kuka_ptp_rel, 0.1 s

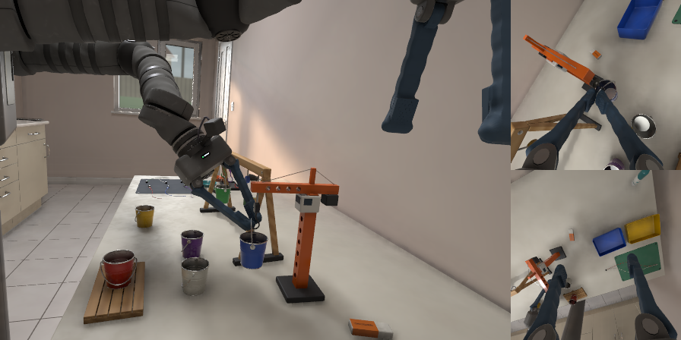R joints 99 10 75 73 36 133 78, 451 -652 1120, 0 0 -100, -52 -85 0, 124. L joints 96 -24 -114 81 -143 52 -158, 449 -374 930, 44 -55 -71, -87 -6 -49, 0. Camera 151 -777 1114, 59 79 -18, 81 -58 8

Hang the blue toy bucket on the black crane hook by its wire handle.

L: PTP_REL {A1 -0.85, A2 -0.02, A3 0.16, A4 -0.48, A5 -0.49, A6 0.20, A7 -0.55}
L: GRIP(0.0)
